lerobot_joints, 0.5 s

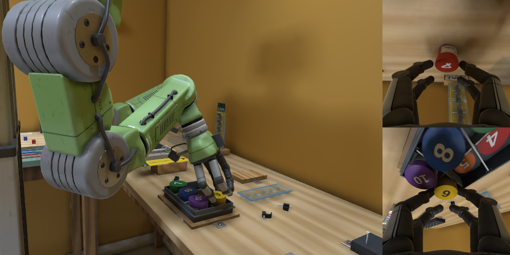R joints -37 -35 34 113 102 134 112, 351 -137 57, 32 -32 -89, 70 71 0, 41, tips 19 -29 147, 18 28 147, -18 14 144, -18 -14 143. L joints 12 -11 30 94 152 103 49, 539 276 53, 46 2 -89, -4 100 0, 50, tips 18 32 147, 18 -33 146, -18 -33 147, -18 32 147. Torso joints 719. Base. Camera -37 -668 333, 48 86 -19, 88 -48 4
{"right_j1.pos": -36.8, "right_j2.pos": -34.7, "right_j3.pos": 34.2, "right_j4.pos": 112.8, "right_j5.pos": 102.2, "right_j6.pos": 134.2, "right_j7.pos": 112.3, "right_grip.pos": 32, "right_thumb_x.pos": 18.8, "right_thumb_y.pos": -28.5, "right_thumb_z.pos": 146.6, "right_index_x.pos": 18.4, "right_index_y.pos": 28.1, "right_index_z.pos": 146.7, "right_middle_x.pos": -18.4, "right_middle_y.pos": 13.5, "right_middle_z.pos": 143.6, "right_ring_x.pos": -18.4, "right_ring_y.pos": -14.0, "right_ring_z.pos": 143.2, "left_j1.pos": 12.0, "left_j2.pos": -11.2, "left_j3.pos": 29.8, "left_j4.pos": 94.0, "left_j5.pos": 152.1, "left_j6.pos": 103.3, "left_j7.pos": 48.6, "left_grip.pos": 39, "left_thumb_x.pos": 18.4, "left_thumb_y.pos": 32.4, "left_thumb_z.pos": 146.9, "left_index_x.pos": 18.4, "left_index_y.pos": -33.1, "left_index_z.pos": 146.4, "left_middle_x.pos": -18.4, "left_middle_y.pos": -33.0, "left_middle_z.pos": 146.6, "left_ring_x.pos": -18.4, "left_ring_y.pos": 32.2, "left_ring_z.pos": 146.9, "t1.pos": 719.4, "forward.pos": 0.0, "left.pos": 0.0, "turn_left.pos": 0.0}

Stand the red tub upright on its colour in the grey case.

{"right_j1.pos": -36.8, "right_j2.pos": -34.9, "right_j3.pos": 34.6, "right_j4.pos": 112.8, "right_j5.pos": 101.8, "right_j6.pos": 134.7, "right_j7.pos": 111.7, "right_grip.pos": 41, "right_thumb_x.pos": 18.8, "right_thumb_y.pos": -35.7, "right_thumb_z.pos": 146.7, "right_index_x.pos": 18.4, "right_index_y.pos": 34.7, "right_index_z.pos": 146.7, "right_middle_x.pos": -18.4, "right_middle_y.pos": 26.0, "right_middle_z.pos": 145.5, "right_ring_x.pos": -18.4, "right_ring_y.pos": -26.3, "right_ring_z.pos": 145.2, "left_j1.pos": 12.0, "left_j2.pos": -11.1, "left_j3.pos": 29.7, "left_j4.pos": 93.8, "left_j5.pos": 152.2, "left_j6.pos": 103.0, "left_j7.pos": 48.8, "left_grip.pos": 21, "left_thumb_x.pos": 18.4, "left_thumb_y.pos": 25.2, "left_thumb_z.pos": 145.2, "left_index_x.pos": 18.4, "left_index_y.pos": -23.2, "left_index_z.pos": 144.9, "left_middle_x.pos": -18.4, "left_middle_y.pos": -22.8, "left_middle_z.pos": 144.7, "left_ring_x.pos": -18.4, "left_ring_y.pos": 21.7, "left_ring_z.pos": 145.0, "t1.pos": 719.4, "forward.pos": 0.2, "left.pos": 0.0, "turn_left.pos": 0.0}
